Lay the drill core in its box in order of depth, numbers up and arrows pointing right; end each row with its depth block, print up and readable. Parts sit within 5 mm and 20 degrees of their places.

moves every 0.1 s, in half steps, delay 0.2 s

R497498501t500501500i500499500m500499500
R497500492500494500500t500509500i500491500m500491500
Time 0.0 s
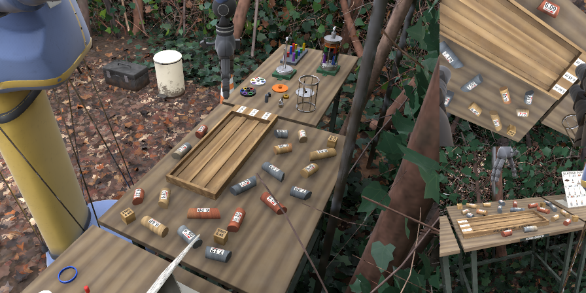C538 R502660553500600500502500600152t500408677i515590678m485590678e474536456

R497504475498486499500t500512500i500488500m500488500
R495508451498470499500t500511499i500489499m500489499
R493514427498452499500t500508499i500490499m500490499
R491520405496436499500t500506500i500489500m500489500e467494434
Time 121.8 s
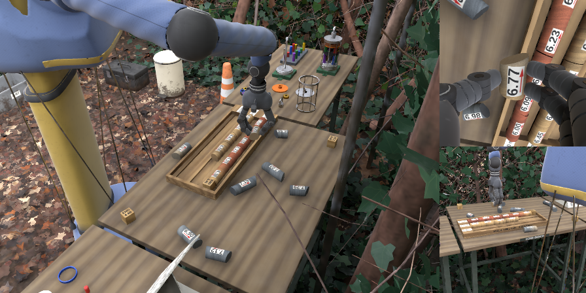C538 R526710544499600501405498531028t500475676i515525678m485525678e480579457

R384510452498518499500
R391520455498516499500e434514443
R407532463499510502500e444516455
R433542475499506502500e459524472
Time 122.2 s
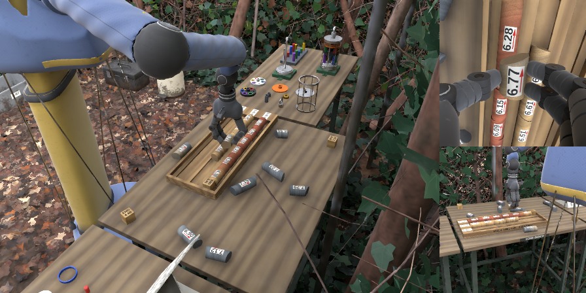C538 R500711533500600500410500544028t500475676i515525678m485525678e464582441

R459542484e474522484
R481534495
R496520500
R497508501
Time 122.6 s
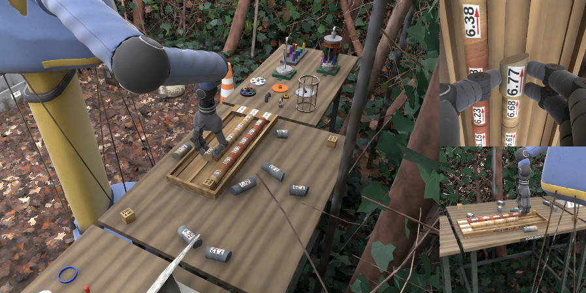C538 R484720527500600500413500549028t500475676i515525678m485525678e456586434

hold
hold
hold
hold
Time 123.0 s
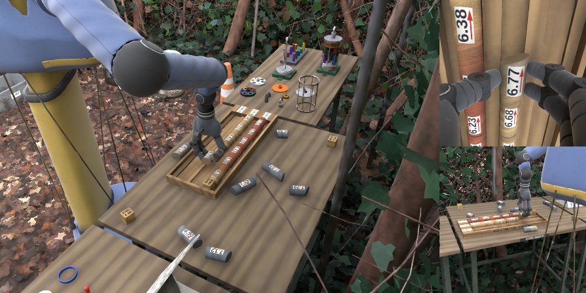C538 R484723526500600500413500549028t500475676i515525678m485525678e455588434

hold
R500496504
hold
hold
hold
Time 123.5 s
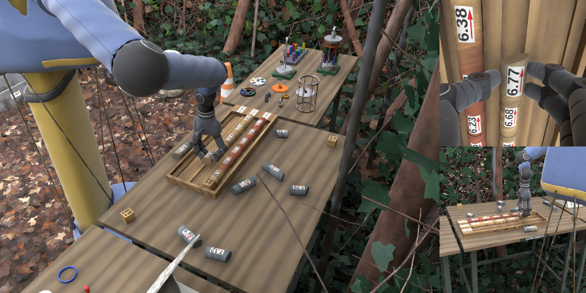C538 R484723527500600500413500549028t500475676i515525678m485525678e456588434

R500510504
R503524508
R503526510
R503518510
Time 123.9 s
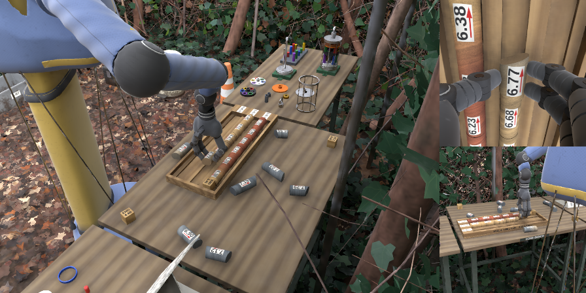C538 R484725527500600500413500549028t500475676i515525678m485525678e456588435

R502510507
R500502504
R499498504
hold
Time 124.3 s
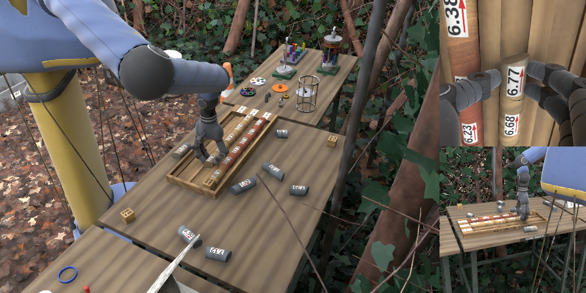C538 R485730528500600500413500549028t500475676i515525678m485525678e458591437

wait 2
Rt500514496i500489497m500489497
R497498503t500501500i500499500m500499500
Rt500499500i500501500m500501500
R497494503t500498500i500503500m500503500
R497482503t500498499i500503500m500503500
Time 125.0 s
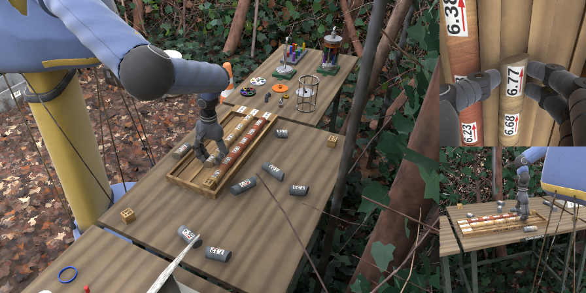C538 R485729529500600500413500549030t500473676i515526678m485526678e458592437

R497470503
R495462502
R494460504t500499500i500501500m500501500
R491460507500492500500t500499501m500501500e500474494
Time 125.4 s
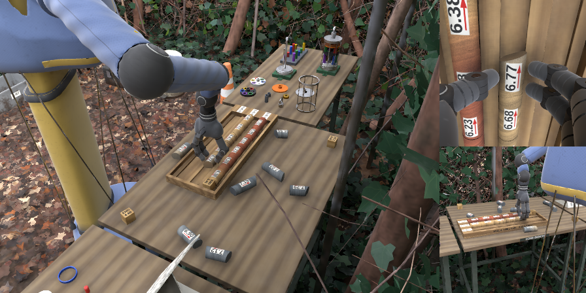C538 R485726529500600500413500548036t500471676i515529678m485529678e457590437

R486464510499480502500t500499501i500501500e503478497
R478468513501462503500e501482498
R475474516500442504500t500499500
R470478518500422506500
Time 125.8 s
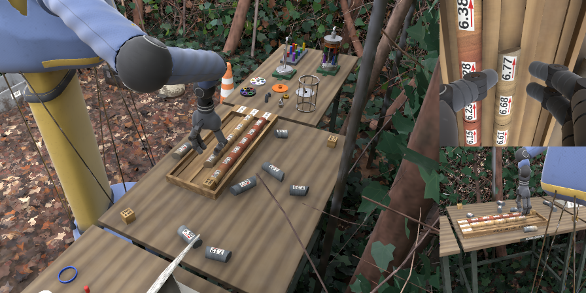C538 R483718530500600500409500542038t500469677i515530678m485530678e458585436

R469482520500408506500
R467488524497402507500e533490525
R466492523495398507500e540492535
R466492523495398507500e542492537
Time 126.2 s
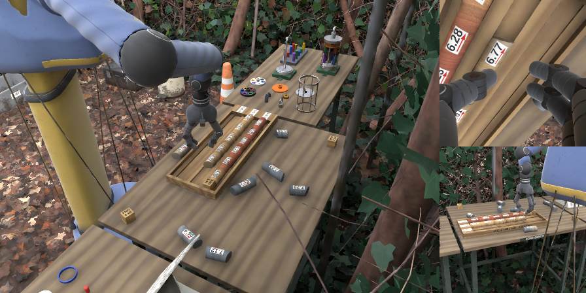C538 R477714533496600500401496488039t500468677i515530678m485530678e461583438

R464494523495400507500e541498543
R465498525494402504500e544504549
R463500524492400503500e546506549
R464500523493400502500e540508552
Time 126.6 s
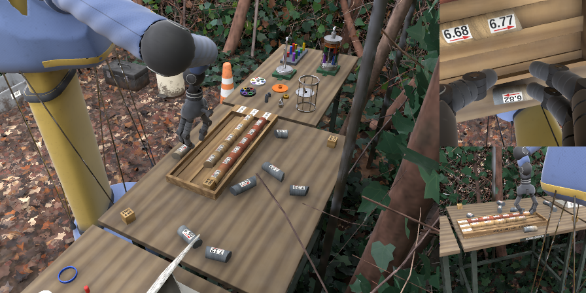C538 R470713538494600493438491422039t500468677i515530678m485530678e471581447

R462502522491400501500e540512552
R462504522492400499500e534518551
R464508521493402497500e525522541
R465512519493408497500
